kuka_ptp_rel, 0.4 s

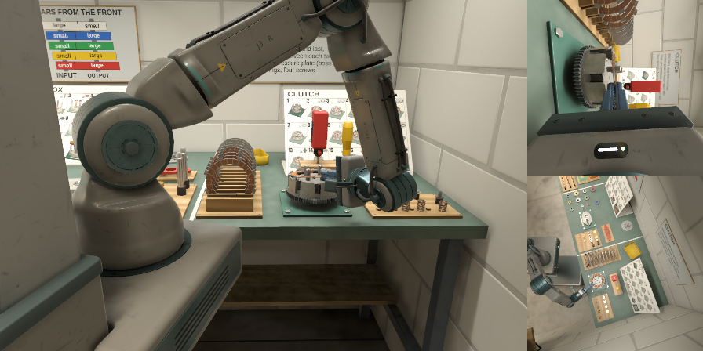R joints 44 55 -9 109 89 88 -73, 517 -222 876, 75 64 -17, 13 11 98, 2. Torso joints 499. Base. Camera -351 -319 1155, 91 27 -31, 29 -96 1

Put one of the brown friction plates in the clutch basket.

PTP_REL {A1 0.06, A2 0.00, A3 0.03, A4 0.08, A5 0.08, A6 0.06, A7 -0.11}
GRIP(12.9)
